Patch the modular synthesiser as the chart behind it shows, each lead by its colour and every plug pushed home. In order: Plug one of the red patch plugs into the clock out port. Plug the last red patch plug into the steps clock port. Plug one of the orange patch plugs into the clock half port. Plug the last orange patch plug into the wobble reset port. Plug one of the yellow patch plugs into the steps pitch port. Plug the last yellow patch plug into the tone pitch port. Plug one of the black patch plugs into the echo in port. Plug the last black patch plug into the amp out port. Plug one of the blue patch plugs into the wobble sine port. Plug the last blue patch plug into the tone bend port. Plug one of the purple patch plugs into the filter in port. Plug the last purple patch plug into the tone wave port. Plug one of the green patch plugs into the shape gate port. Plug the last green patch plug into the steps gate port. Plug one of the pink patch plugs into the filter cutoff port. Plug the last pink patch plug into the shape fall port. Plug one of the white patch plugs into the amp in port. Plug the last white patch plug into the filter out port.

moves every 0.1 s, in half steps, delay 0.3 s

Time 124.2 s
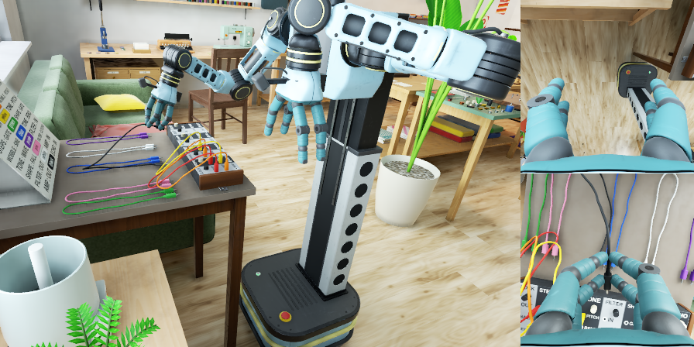C527 R423595515465590474441500581000t519494632i519510632m481511631r481490631e485575581 L520558400500600500456500590112t519566631i519434631m481434631r481566631e595517396

R527480583463512561500
R526484584464512562500
R526490587466512564500
R526496592466512564500
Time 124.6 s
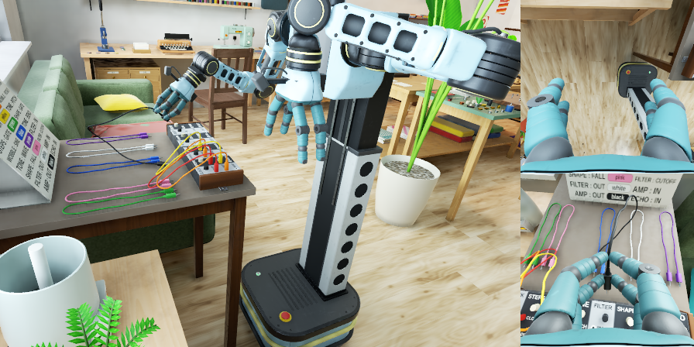C527 R426590528437566459446501584000t519494632i519510632m481511631r481490631e507577601 L520558401500600500456500590112t519566631i519434631m481434631r481566631e595517396

R528502602467514565500
R531508613468512563500
R532514628476510549500
R530522635486506533500
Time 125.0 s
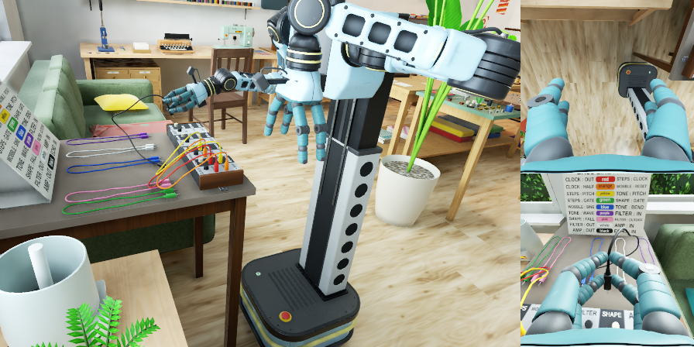C527 R429587541417530454451501587000t519494632i519510632m481511631r481490631e536572609 L520558400500600500456500590112t519566631i519434631m481434631r481566631e595517396

R524548624
R516574600e501484514
R511586565e491508497
R505578532e487520488
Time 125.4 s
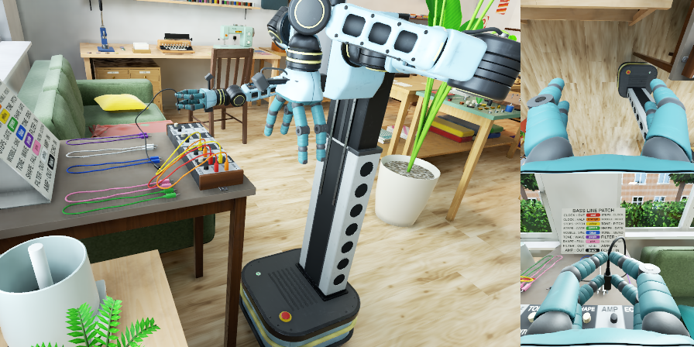C527 R434589561410502455455500590000t519494632i519510632m481511631r481490631e551565610 L520558400500600500456500590112t519566631i519434631m481434631r481566631e595517396

R503552511
R502526504
hold
hold
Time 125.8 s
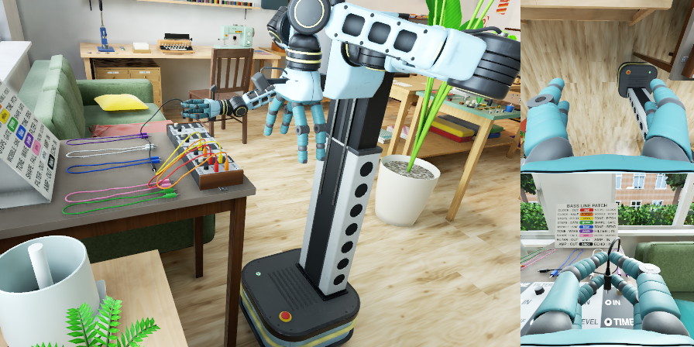C527 R435602572410500456456500590000t519494632i519510632m481511631r481490631e550564612 L520558401500600500456500590112t519566631i519434631m481434631r481566631e595517396

hold
hold
hold
hold
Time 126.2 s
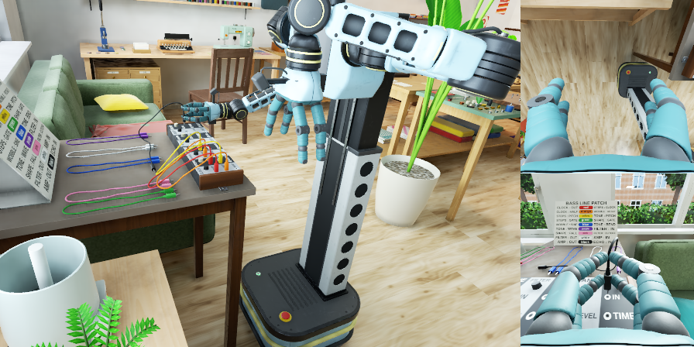C527 R436604572410500456456500590000t519494632i519510632m481511631r481490631e549565611 L520558400500600500456500590112t519566631i519434631m481434631r481566631e595517396

hold
hold
hold
hold
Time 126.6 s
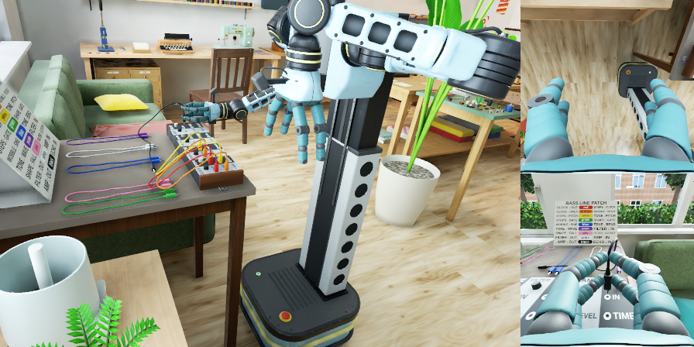C527 R436604572410500456456500590000t519494632i519510632m481511631r481490631e549565611 L520558400500600500456500590112t519566631i519434631m481434631r481566631e595517396

hold
R500502500
R501506499503500503500
R503510500504500504500
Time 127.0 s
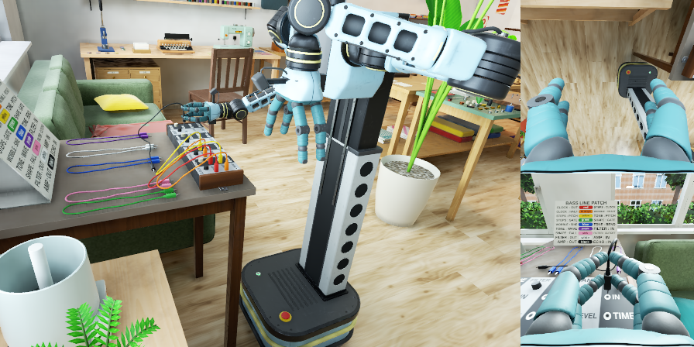C527 R436604572410500456456500590000t519494632i519510632m481511631r481490631e549565611 L520558400500600500456500590112t519566631i519434631m481434631r481566631e595517396

R503512500
R501514501
R501514501501500501500
R501516501
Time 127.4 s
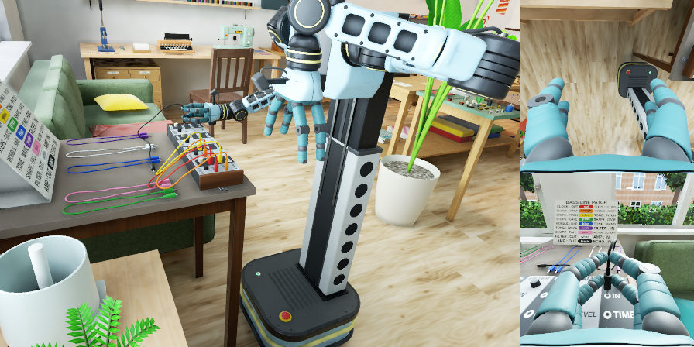C527 R436605572410499456456498590000t519494632i519510632m481511631r481490631e549566610 L520558400500600500456500590112t519566631i519434631m481434631r481566631e595517396

R501514501
R501516501
hold
R499500501
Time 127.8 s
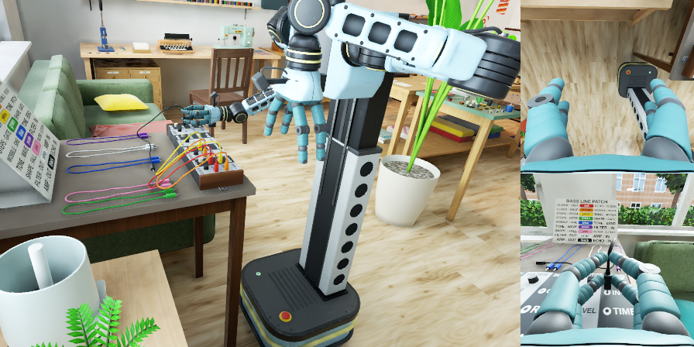C527 R436607572410498456456497590000t519494632i519510632m481511631r481490631e548567609 L520557400500600500456500590112t519566631i519434631m481434631r481566631e595517396

hold
hold
hold
hold
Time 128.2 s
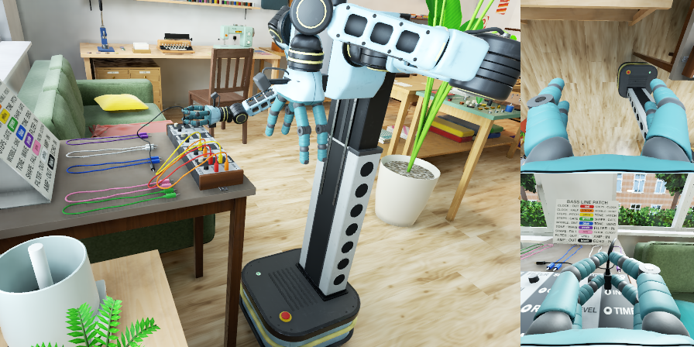C527 R436607572410498456456496590000t519494632i519510632m481511631r481490631e548567609 L521558400500600500456500590112t519566631i519434631m481434631r481566631e595517396

hold
hold
R500500503
R500496503
